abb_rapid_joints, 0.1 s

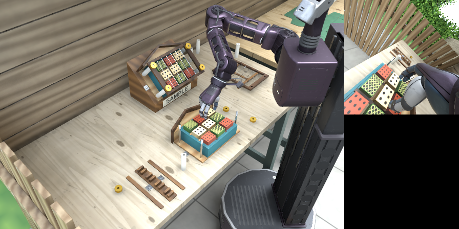R joints 102 31 -110 135 50 -58 72, 383 25 152, 2 -2 -100, 70 72 0, 54, tips 13 6 105, 20 72 106, 5 73 106, -8 34 56, -18 33 49. Torso joints 670. Base. Camera 539 1048 1076, 0 -74 -67, -100 1 0
MoveAbsJ [101.7,31.3,-110.0,134.6,50.2,-57.6,71.7], vmax, fine, tool0;
g_MoveTo 54.2;
Set_thumb [12.9,5.7,104.6];
Set_index [19.7,72.4,105.8];
Set_middle [5.4,72.6,105.5];
Set_ring [-8.5,33.8,55.6];
Set_little [-18.5,33.1,48.6];
Set_torso [669.8];
Set_base [0.0,0.0,0.0];

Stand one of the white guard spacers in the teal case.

MoveAbsJ [101.7,31.4,-110.0,134.6,50.2,-57.6,71.7], vmax, fine, tool0;
g_MoveTo 53.9;
Set_thumb [12.8,5.9,104.6];
Set_index [19.7,72.7,105.8];
Set_middle [5.4,72.5,105.5];
Set_ring [-8.5,33.7,55.2];
Set_little [-18.3,33.1,48.9];
Set_base [0.5,0.0,-0.4];
